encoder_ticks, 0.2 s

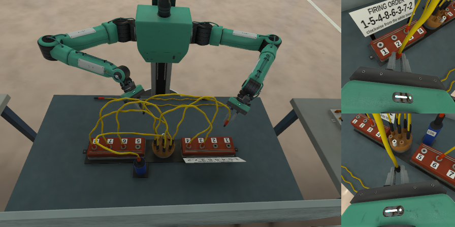R joints 100 52 -101 125 66 -47 41, 567 -111 170, 51 48 -72, 69 -73 0, 14. L joints 103 74 -107 110 99 -40 -10, 623 338 155, 53 -47 -71, -66 -75 1, 14. Torso joints 574. Base. Camera 1135 -39 945, -58 8 -81, 4 100 7
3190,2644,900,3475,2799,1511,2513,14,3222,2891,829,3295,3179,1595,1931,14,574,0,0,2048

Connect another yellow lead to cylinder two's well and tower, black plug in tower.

3184,2569,908,3455,2681,1407,2735,0,3250,2832,782,3333,2923,1617,2297,0,574,0,0,2048
